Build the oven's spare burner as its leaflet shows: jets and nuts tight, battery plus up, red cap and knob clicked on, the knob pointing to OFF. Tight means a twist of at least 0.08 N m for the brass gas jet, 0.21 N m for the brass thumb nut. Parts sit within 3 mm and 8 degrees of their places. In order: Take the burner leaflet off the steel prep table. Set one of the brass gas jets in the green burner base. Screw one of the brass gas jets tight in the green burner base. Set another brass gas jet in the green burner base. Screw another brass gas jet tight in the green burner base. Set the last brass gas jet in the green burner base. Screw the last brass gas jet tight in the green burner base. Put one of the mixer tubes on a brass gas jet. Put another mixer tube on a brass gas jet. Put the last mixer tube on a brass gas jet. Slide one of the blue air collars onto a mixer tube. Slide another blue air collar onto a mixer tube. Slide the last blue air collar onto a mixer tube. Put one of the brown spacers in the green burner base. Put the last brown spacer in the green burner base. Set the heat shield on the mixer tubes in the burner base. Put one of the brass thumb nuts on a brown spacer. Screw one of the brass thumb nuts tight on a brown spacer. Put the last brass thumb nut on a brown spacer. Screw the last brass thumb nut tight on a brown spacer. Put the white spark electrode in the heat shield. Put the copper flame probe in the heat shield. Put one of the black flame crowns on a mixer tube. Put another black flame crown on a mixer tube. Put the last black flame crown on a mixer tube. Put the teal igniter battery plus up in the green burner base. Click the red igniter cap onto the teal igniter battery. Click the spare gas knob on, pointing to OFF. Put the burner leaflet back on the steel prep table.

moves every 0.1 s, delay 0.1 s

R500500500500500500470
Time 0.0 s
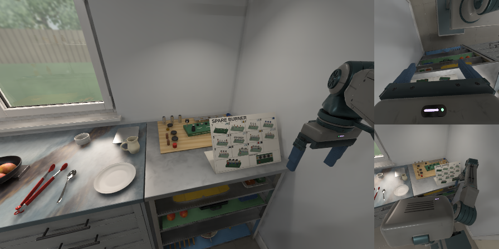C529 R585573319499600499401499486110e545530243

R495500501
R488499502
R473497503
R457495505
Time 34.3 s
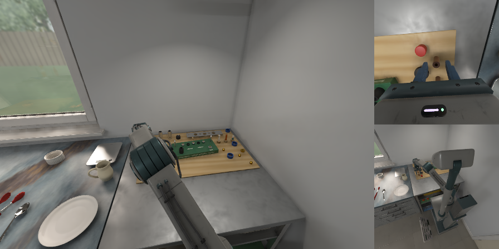C529 R444649396500600500401500484044e477565318

R501516500
R501510500
R500505500
hold
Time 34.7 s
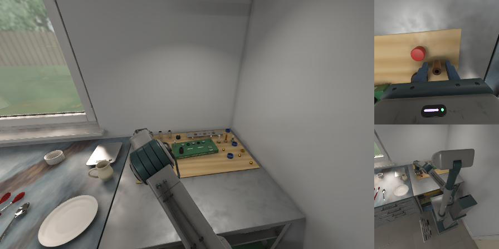C529 R444655396500600500401500484044e476567319

hold
R500500500500500500460
R500500500500500500460
R500500500500500500460
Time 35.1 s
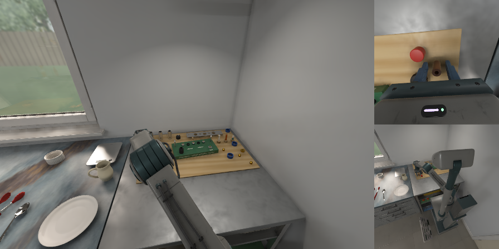C529 R444656396500600500401500484027e476567319

R500499500500500500481
hold
hold
R501500500
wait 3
R501500496
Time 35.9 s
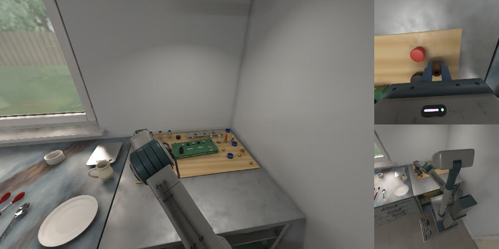C529 R444655396500600500401500484019e476567319

R502500492
R503500483500499500500
R506500472498497500500
R508500462497496499500e502480478
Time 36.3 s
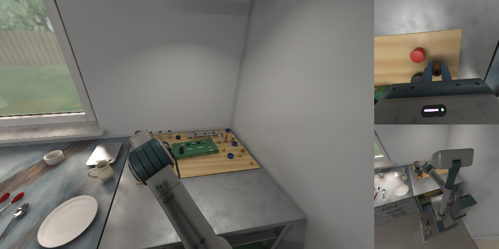C529 R445655391499600502401500483019e477562315

R507500459498495499500e502479476
R504500459498494500500e504479475
R504500458498494500500e507480477
R505500460498494500500
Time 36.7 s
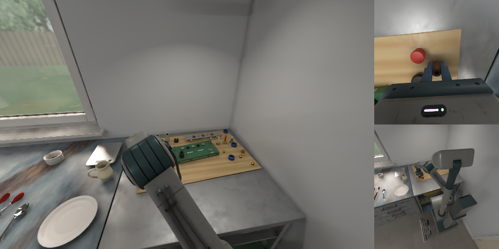C529 R448656378500600502403500476019e479554306

R506500460498494500500
R506500460498494500500
R507500460498494499500
R506500462498495499500
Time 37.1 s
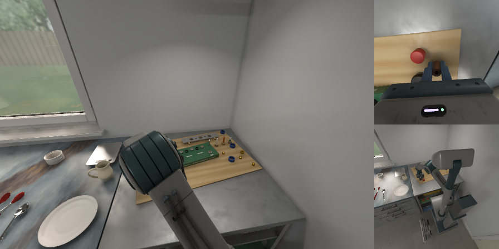C529 R450656365500600502405500469019e483547298

R506500465498496500500
R504500470498497500500
R503500474498497500500
R501500480
